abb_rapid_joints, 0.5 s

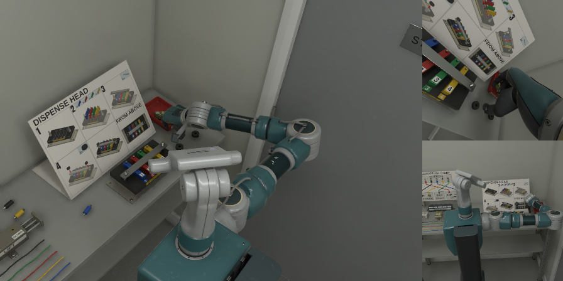R joints 86 100 -98 113 53 -44 29, 450 -493 125, 8 -25 -97, 99 -6 9, 31, tips 15 15 125, 15 78 126, 6 43 74, -10 40 66, -21 40 59. Torso joints 722. Base. Camera -190 478 1331, 31 -61 -73, -82 -56 12
MoveAbsJ [86.2,100.2,-98.0,113.3,53.1,-44.5,29.2], vmax, fine, tool0;
g_MoveTo 30.7;
Set_thumb [15.3,15.2,124.6];
Set_index [15.2,78.5,125.5];
Set_middle [6.0,43.3,74.1];
Set_ring [-9.7,40.2,65.7];
Set_little [-21.0,39.5,59.0];
Set_torso [721.6];
Set_base [0.0,0.0,0.0];

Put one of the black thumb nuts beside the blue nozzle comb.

MoveAbsJ [79.8,94.5,-102.2,104.0,45.8,-40.3,32.1], vmax, fine, tool0;
g_MoveTo 25.1;
Set_thumb [15.0,17.4,124.2];
Set_index [14.9,75.4,125.4];
Set_middle [6.0,43.2,74.7];
Set_ring [-9.8,40.1,65.8];
Set_little [-21.2,39.5,60.0];
